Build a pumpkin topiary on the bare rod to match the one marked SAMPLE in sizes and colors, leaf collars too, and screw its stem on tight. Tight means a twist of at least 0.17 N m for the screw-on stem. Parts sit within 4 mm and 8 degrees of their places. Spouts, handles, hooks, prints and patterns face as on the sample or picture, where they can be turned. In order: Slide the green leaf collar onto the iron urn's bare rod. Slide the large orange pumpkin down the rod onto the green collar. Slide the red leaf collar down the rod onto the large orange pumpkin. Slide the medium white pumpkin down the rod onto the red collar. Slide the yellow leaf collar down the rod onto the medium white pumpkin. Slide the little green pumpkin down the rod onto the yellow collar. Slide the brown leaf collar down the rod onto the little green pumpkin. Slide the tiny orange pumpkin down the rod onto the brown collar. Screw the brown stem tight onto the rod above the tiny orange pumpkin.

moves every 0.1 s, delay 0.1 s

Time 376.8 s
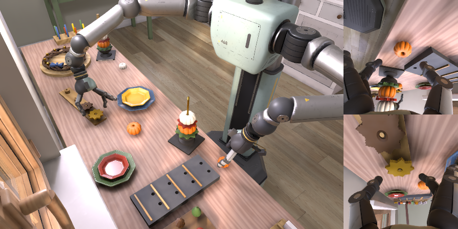C543 R408695467527587459584500555083t500448645i523599632m500549647r477602629e452604538 L549695400462591519455500411086t500553645i523397629m500450647r477398629e648612378

R501513501
R501507500
hold
R501500501
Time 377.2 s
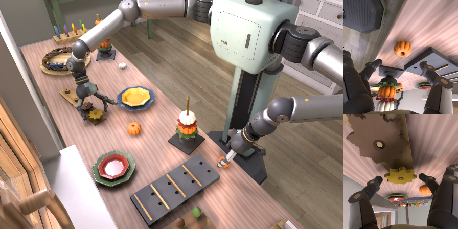C543 R408701467527587459584500555083t500448645i523599632m500549647r477602629e452607537 L549695400462591519455500411086t500553645i523397629m500450647r477398629e648612378

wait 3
Rt500503500i500503497m500497500
Rt500506500m500494500
Rt500509500m500490500
Rt500510500m500489500
Rt500508500m500489500
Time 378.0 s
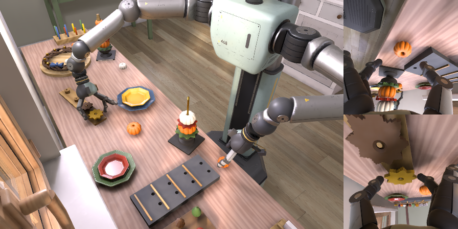C543 R408701467527587459584500554074t500453645i523599633m500544647r477602629e452608537 L549695400462591519455500411086t500553645i523397629m500450647r477398629e648612378

Rt500506500m500495500
Rt500499500m500499500
Rt500502500i500503497m500494499r500499501
Rt500506499i500500499m500488498r500494505
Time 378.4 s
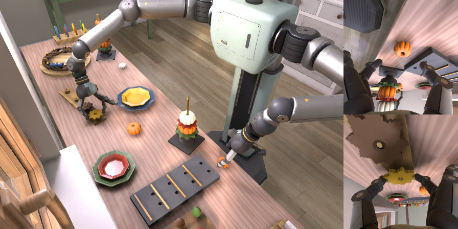C543 R408701467527587459584500554062t500457645i523598633m500538647r477602629e452608537 L549695400462591519455500411086t500553645i523397629m500450647r477398629e648612378

Rt500509499i500497503m500486497
R501495501i500495504r500494505
R501489501t500510499i500495503m500486498r500494505
R505479499i500495503r500493505
